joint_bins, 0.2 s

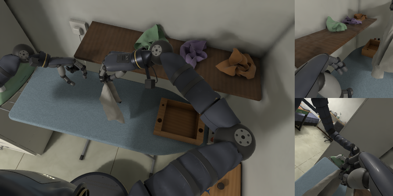R joints 90 49 -88 99 141 -58 -64, 472 -72 1242, -7 37 -93, -16 91 37, 0, tips 18 50 123, 25 58 124, 5 45 123, -10 43 56, -22 42 51. L joints 37 38 -36 92 90 -62 -5, 533 101 1083, -28 -52 -81, -77 62 -14, 42, tips 15 -18 124, 24 -75 125, 6 -75 125, -10 -40 66, -22 -39 59. Torso joints 867. Base. Camera 120 -253 1833, 47 5 -88, 22 -97 7

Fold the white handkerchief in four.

128 128 128 128 128 128 128 0 128 128 128 128 128 128 128 128 128 128 128 128 128 128 128 128 128 128 128 128 128 128 108 128 127 128 128 129 128 128 128 128 128 128 128 128 128 128 128 128 128 128
